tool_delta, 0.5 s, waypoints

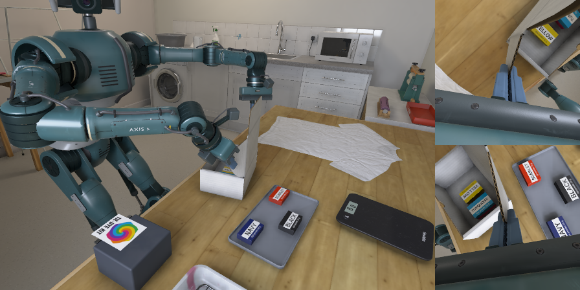R 49 358 620, 48 77 43, 68 -1 -74, 2. L 148 333 900, 4 98 -21, -99 0 -16, 2. Base. Camera 506, 1 44 90, 100 -3 0

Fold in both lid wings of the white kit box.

R503478503473500532502 L504520501508500458502 B500500500
